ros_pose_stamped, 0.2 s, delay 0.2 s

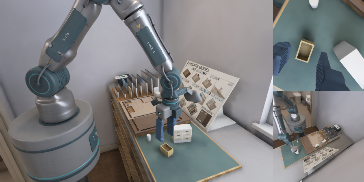R 508 -109 100, 0 1 -100, 86 52 1, 49. Base. Camera 345 -673 562, 6 91 -41, 99 -9 -7
pose: {position: {x: 0.5080, y: -0.1087, z: 0.1004}, orientation: {x: -0.491, y: -0.871, z: -0.007, w: 0.003}}
gripper: {position: 0.0489}
base: {forward: 0.0000, left: 0.0000, turn_left: 0.000}

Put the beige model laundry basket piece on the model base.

pose: {position: {x: 0.5048, y: -0.1269, z: 0.0675}, orientation: {x: -0.516, y: -0.857, z: -0.004, w: -0.001}}
